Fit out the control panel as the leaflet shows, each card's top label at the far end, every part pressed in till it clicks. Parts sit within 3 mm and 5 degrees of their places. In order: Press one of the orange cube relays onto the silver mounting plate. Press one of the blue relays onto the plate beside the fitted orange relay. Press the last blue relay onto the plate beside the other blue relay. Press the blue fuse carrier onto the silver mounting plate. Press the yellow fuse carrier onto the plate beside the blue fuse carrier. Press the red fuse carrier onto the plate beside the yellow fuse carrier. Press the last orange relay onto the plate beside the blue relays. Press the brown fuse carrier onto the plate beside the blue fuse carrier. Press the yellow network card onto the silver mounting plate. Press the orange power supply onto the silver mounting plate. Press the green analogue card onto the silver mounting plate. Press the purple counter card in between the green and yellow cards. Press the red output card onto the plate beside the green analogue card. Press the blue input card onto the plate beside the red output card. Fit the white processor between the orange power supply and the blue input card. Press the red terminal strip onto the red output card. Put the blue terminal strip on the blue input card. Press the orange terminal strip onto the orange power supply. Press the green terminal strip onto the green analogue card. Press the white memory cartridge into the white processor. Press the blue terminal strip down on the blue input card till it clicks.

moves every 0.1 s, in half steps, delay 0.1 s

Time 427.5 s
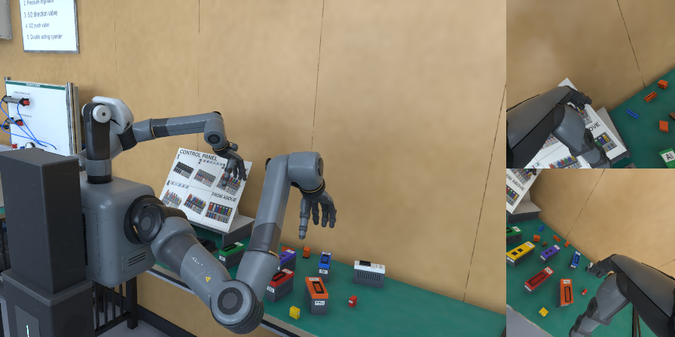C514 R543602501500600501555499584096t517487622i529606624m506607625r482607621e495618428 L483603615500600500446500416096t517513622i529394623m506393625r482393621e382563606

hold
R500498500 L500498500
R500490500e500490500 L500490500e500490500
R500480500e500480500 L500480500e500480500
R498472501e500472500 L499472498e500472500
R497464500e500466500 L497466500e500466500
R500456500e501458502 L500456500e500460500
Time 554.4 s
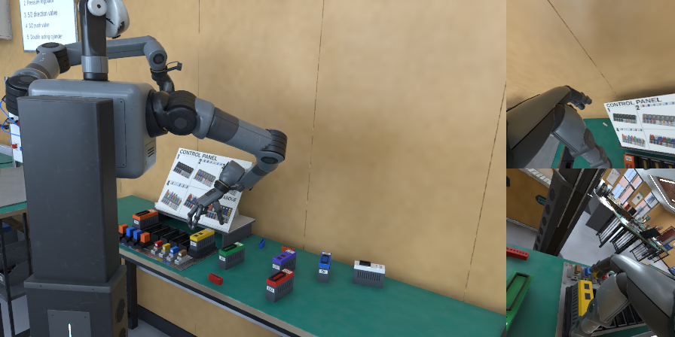C514 R464642598499600500413499451096t517487622i529606623m506607625r487540566e514556545 L412537655500600500497500400096t517513622i529394623m506393625r482393621e329497595

R597516431497458500500
R580522445497466500500
R559526458497474500500
R533522474500484500500
R516516488500492500500
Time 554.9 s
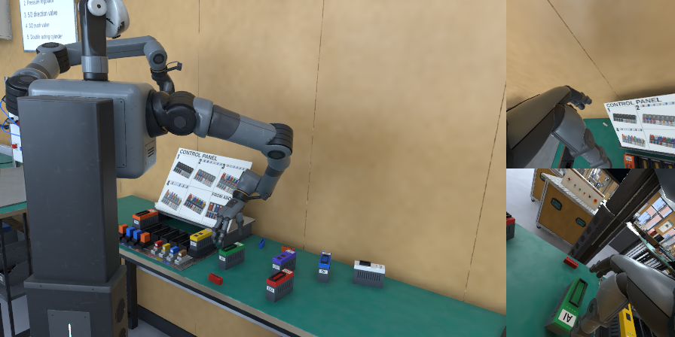C514 R485648584498600499432498426096t517487622i529606623m506607625r487540566e518550538 L412537655500600500497500400096t517513622i529394623m506393625r482393621e329497595

R506510495
hold
hold
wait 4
R499502501
hold
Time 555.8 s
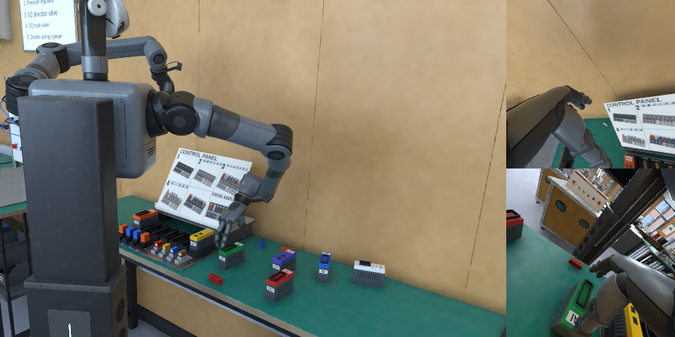C514 R486649583499600499434498425096t517487622i529606623m506607625r487540566e518551538 L412537655500600500497500400096t517513622i529394623m506393625r482393621e329497595

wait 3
Rt504496499i501506498m500503500r500495499
R500500500t504492497m500503499
Rr500495500
Rr500497502
Rr500498502
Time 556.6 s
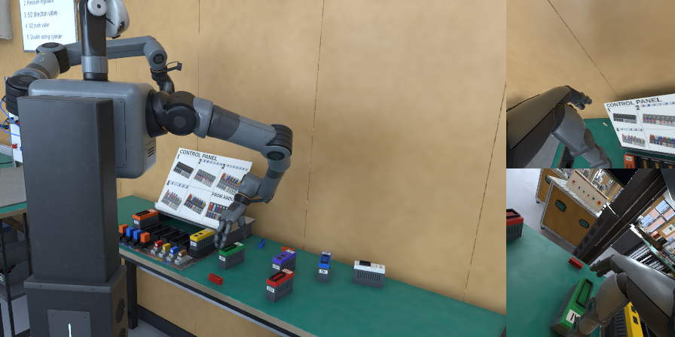C514 R486650583499600499434498425096t520480619i529610622m506610624r487535566e518551538 L412537655500600500497500400096t517513622i529394623m506393625r482393621e329497595

hold
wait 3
R500506500
R500516503
R500526503499500499500
R500530503
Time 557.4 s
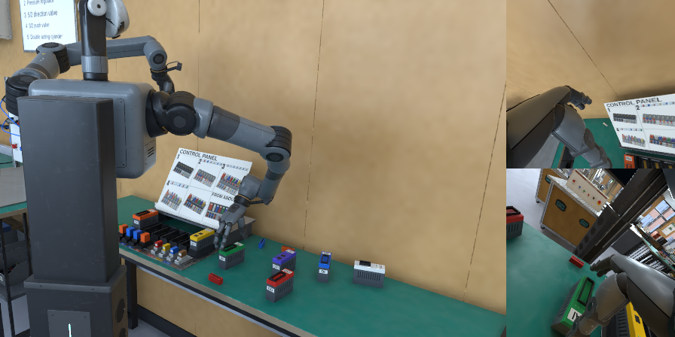C514 R486652583499600499434498425096t521479619i530610622m506610624r488533568e517553539 L412537655500600500497500400096t517513622i529394623m506393625r482393621e329497595

R501526501
R500520500
hold
R499504499
R500500500
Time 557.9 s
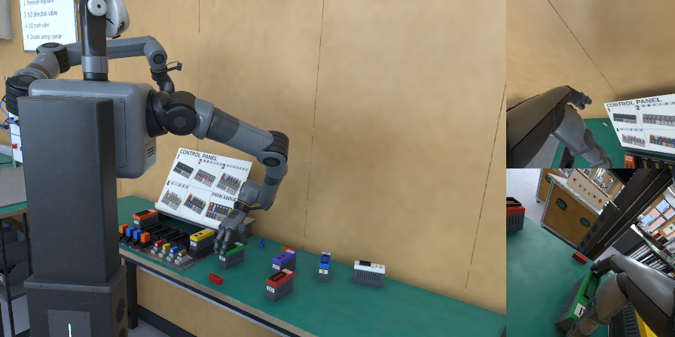C514 R486657583499600498434498425096t521479619i530610622m506610624r488533568e516557540 L412537655500600500497500400096t517513622i529394623m506393625r482393621e329497595

hold
Rt496511504i499493503m500494501r499507499
R500498497t496513505i499491503m500492501
Ri499493502
Rt499502501i500501500m500495500
Rm500495500
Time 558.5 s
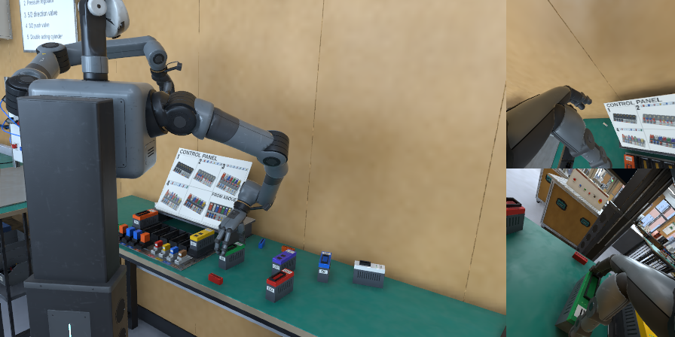C514 R486657583499600498434498425096t516486621i529604624m506602625r487540567e516557540 L412537655500600500497500400096t517513622i529394623m506393625r482393621e329497595

Ri500501500m500501500
R500498500t501516504i500493502m500494500r500500499
Rt501530506i499485504m500487501r500500497
Rt501541505i499480504m500479500
Ri499481504r500500497
Rt501541505i499479504m500478499r500500497
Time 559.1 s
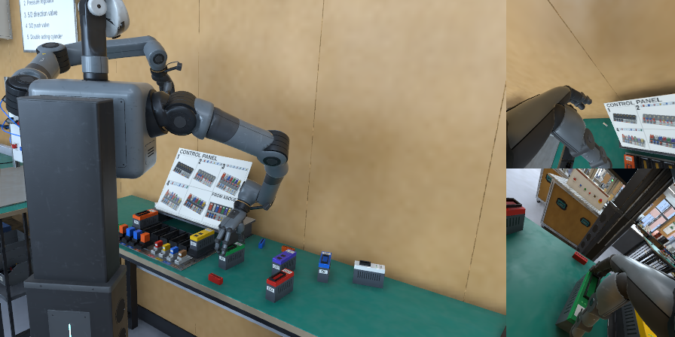C514 R486657583499600499434499425096t516489622i529603625m506602625r487540564e516556540 L412537655500600500497500400096t517513622i529394623m506393625r482393621e329497595

Rt502540504m500477499r500500497
Rr500500497
R500498500
R500490500r500501497
R497474500
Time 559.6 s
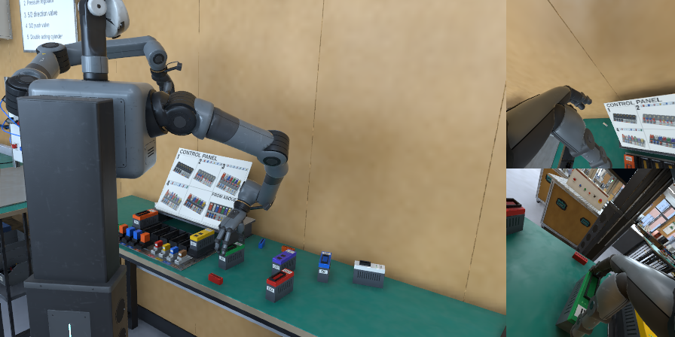C514 R486657583499600498434498425096t516489622i529603625m506602625r487540560e516556540 L412537655500600500497500400096t517513622i529394623m506393625r482393621e329497595

R494454503
R487432509r500501499
R477414519
R459412530500498500500
R441418542500496500500
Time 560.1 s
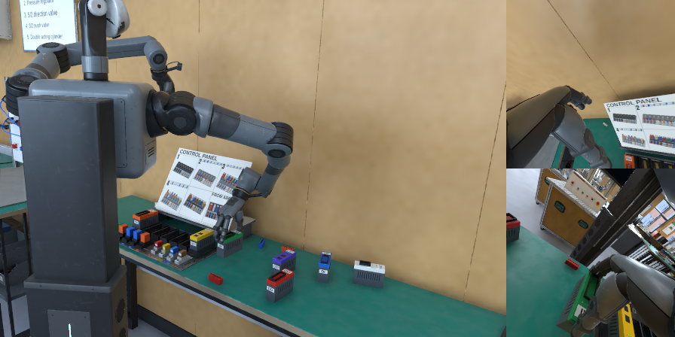C514 R484643585499600499434499425096t516489622i529603625m506602625r487542557e519548539 L412537655500600500497500400096t517513622i529394623m506393625r482393621e329497595

R426436553499494501500
R416456562500494500500
R406476566500494500500
R404490568500494500500
R404504568500494500500t504540504r500501499
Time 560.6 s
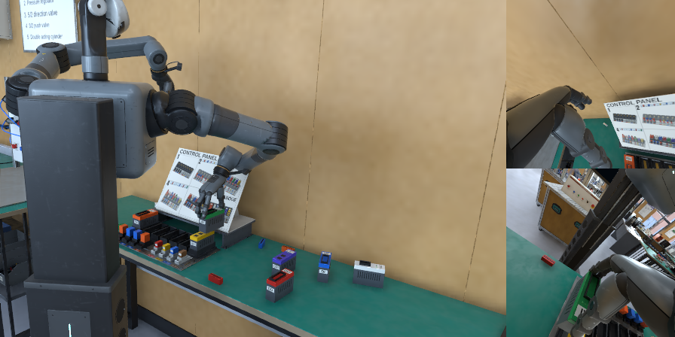C514 R463628599499600499437498422096t516489622i529603625m506602625r487542557e514551551 L412537655500600500497500400096t517513622i529394623m506393625r482393621e329497595

R404518568500494500500
R412536561
R426550550503496500500
R446558536503496500500
R465558524
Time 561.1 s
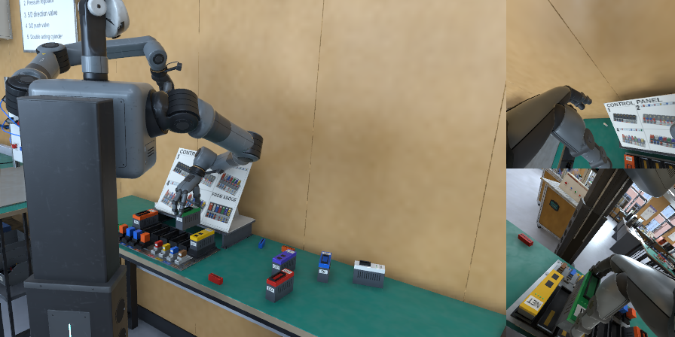C514 R438637617499600498442498419096t517489623i529603625m506602625r486543556e491564573 L412538655500600500497500400096t517513622i529394623m506393625r482393621e329497595

R483548511
R494530503
R500514500t502539503
hold
hold
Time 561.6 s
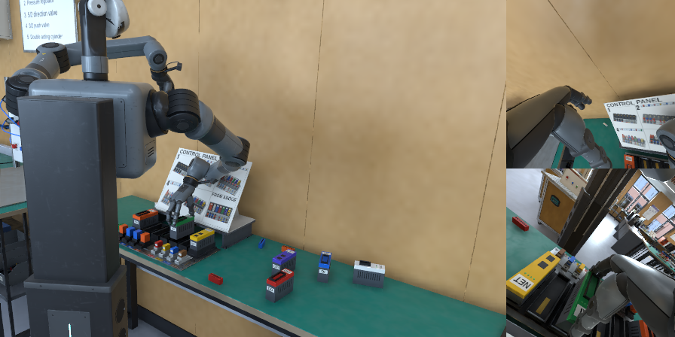C514 R434646620499600498442498419096t517489623i529603625m506602625r486543556e486567574 L412537655500600500497500400096t517513622i529394623m506393625r482393621e329497595

hold
hold
hold
R500506497499500499500
R500512497497502497500
R500516497
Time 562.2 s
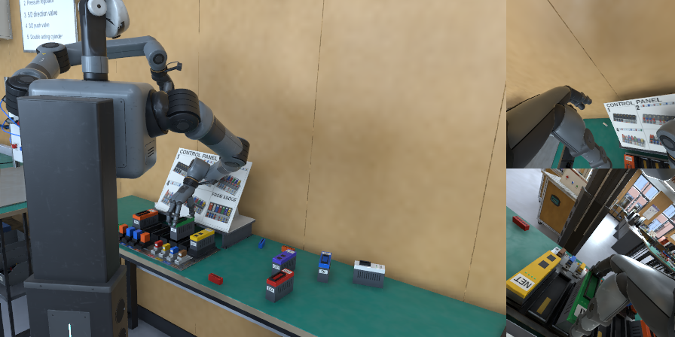C514 R435647619500600498442498419096t517490623i529603625m506602625r486543556e486567574 L412537655500600500497500400096t517513622i529394623m506393625r482393621e329497595

R499518499
R500524500
R500530500t501539503
R500538500
R500538500
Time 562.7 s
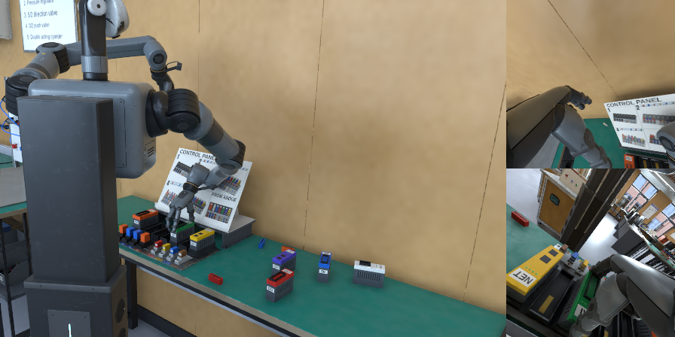C514 R434652619500600497441498419096t517489622i529603625m506601625r486543556e482569575 L412537655500600500497500400096t517513622i529394623m506393625r482393621e329497595

R501534499
Rt501542504m500479500
hold
hold
hold
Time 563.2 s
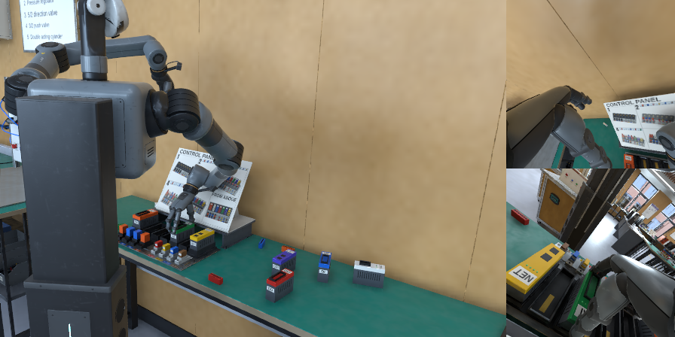C514 R434654619500600497441498419096t516488622i529603625m506601624r486543556e481570575 L412537654500600500497500400096t517513622i529394623m506393625r482393621e329497595

hold
R500510500 L500502508
R500494500
R500494500
hold
hold
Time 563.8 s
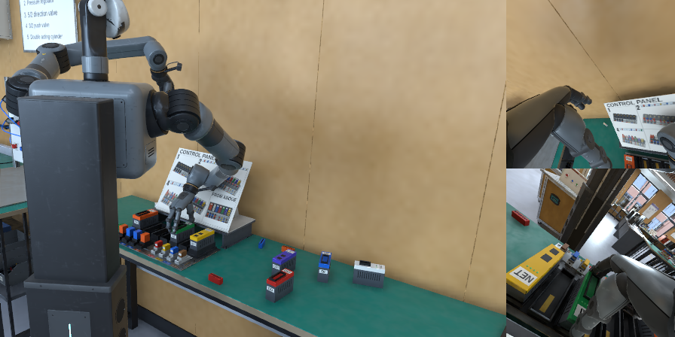C514 R435653619501600497441498419096t517490623i529603625m506602625r486543556e482570575 L412538656500600499497499400096t517513622i529394623m506393625r482393621e329498595

hold
Rt504509503i500502499m500506500r500498504
Rt510484493i501509496m500512498
Rt514480491i501510496m500515497r500498503
Rt514480490i501513494m500512497r500497503
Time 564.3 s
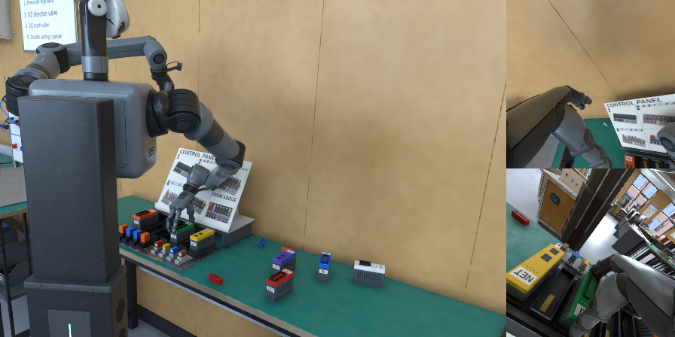C514 R434653620500600497441498419096t519487622i529606623m506607625r487541559e482569575 L412537656500600500497500400096t517513622i529394623m506393625r482393621e329497595

Rt500494497i500504498m500501500
Rt492505503i500498501m500495502r500497502 L501500499
Rt490509505i500497501m500494502r500497503
Rm500496501r500497503
Rr500497503
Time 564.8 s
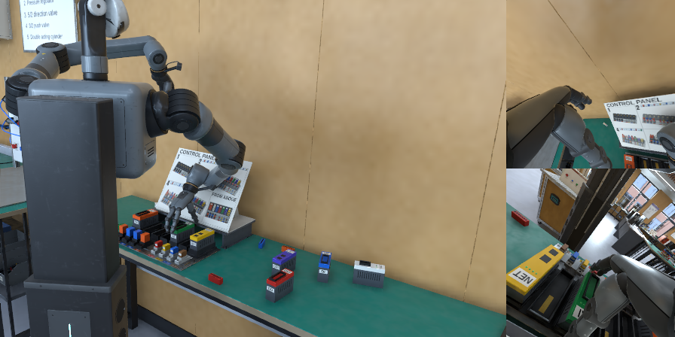C514 R434652619501600497441498419096t523476617i530611621m506612624r487537563e482569575 L412537655500600500497500400096t517513622i529394623m506393625r482393621e329497595

Rt499502501r500497503
hold
R500500500
hold
R500494500
R501484499
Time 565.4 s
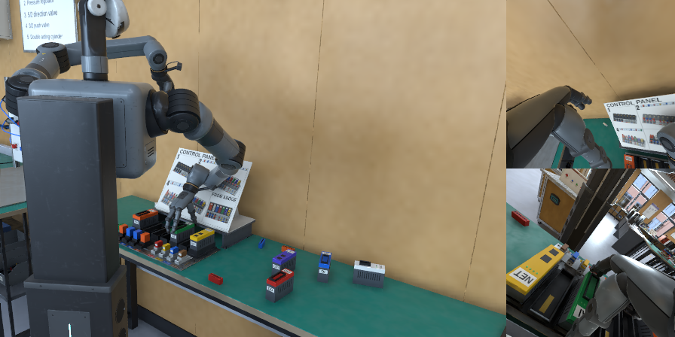C514 R434652619501600497441498419096t520480619i529608623m506611624r488533567e483569575 L412537655500600500497500400096t517513622i529394623m506393625r482393621e329497595

R511470495
R526460487
R550460472
R572468460
R592482449499502501500
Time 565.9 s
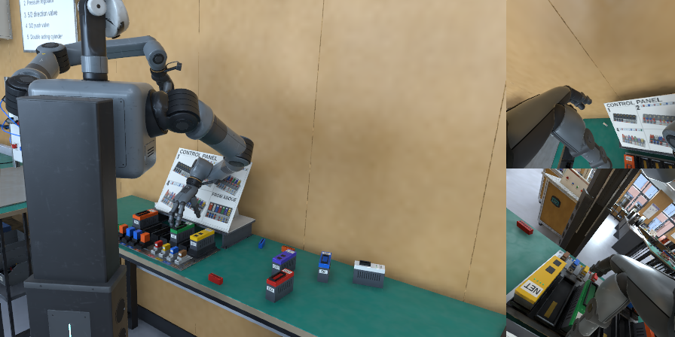C514 R440645616501600498441499419096t520480619i529608623m506611624r488533567e491565571 L411537655500600500497500400096t517513622i529394623m506393625r482393621e329497595

R602492445
R607500444499502501500
R607502444
R608504446
R608504446500502500500
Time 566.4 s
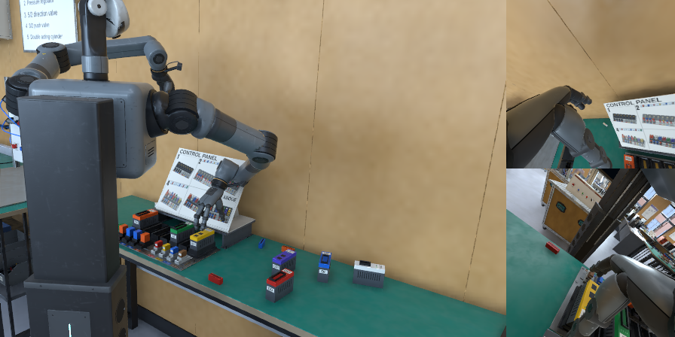C514 R467642602500600498440498420096t520480619i529608623m506611624r488533567e509557555 L412537655500600500497500400096t517513622i529394623m506393625r482393621e329497595

R609504447
R611504449500502500500
R609502450
R609504450499502501500
R609504453
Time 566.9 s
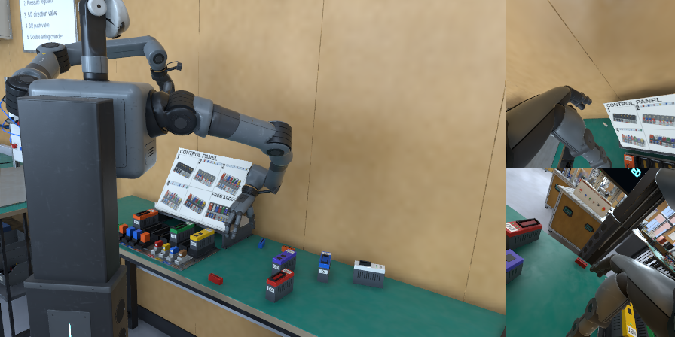C514 R500643587499600498439498421096t520480619i529608623m506611624r488533567e519547539 L412537655500600500497500400096t517513622i529394623m506393625r482393621e329497595

R609504453500502500500
R606506455
R599512457
R576518467
R555522476
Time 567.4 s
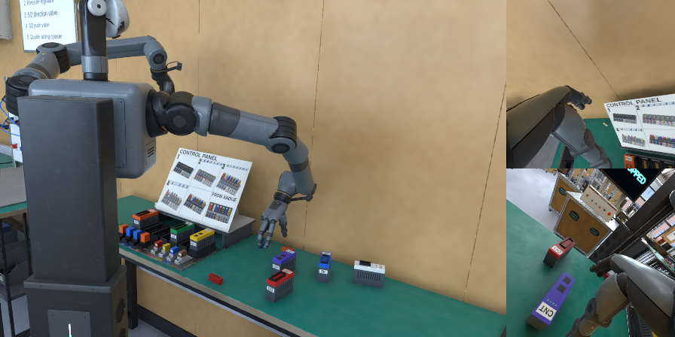C514 R526645576498600498438498422096t520480619i529608623m506611624r488533567e520545534 L412537655500600500497500400096t517513622i529394623m506393625r482393621e329497595

R532520487501502499500
R514514495
hold
hold
hold
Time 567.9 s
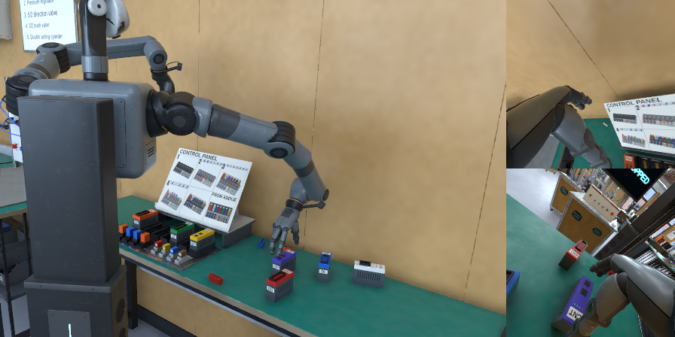C514 R534650572499600499437498422096t520480619i529608623m506611624r488533567e520549534 L412537655500600500497500400096t517513622i529394623m506393625r482393621e329497595

R500500500
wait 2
R499508499
R497516497
R497526497
R499532496
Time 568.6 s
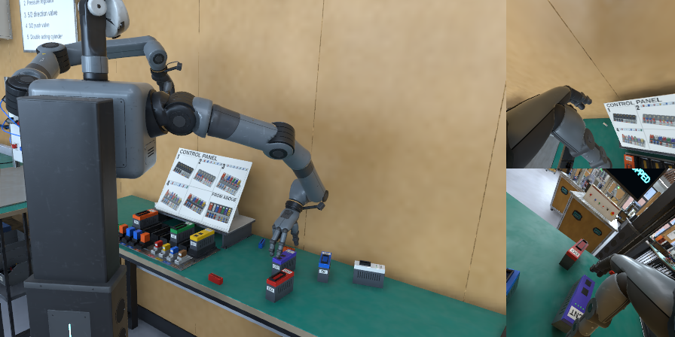C514 R534651572499600499437498422096t520480619i529608623m506611624r488533567e519550535 L412537655500600500497500400096t517513622i529394623m506393625r482393621e329497595

R499528499
R499520499
R500510500
hold
hold
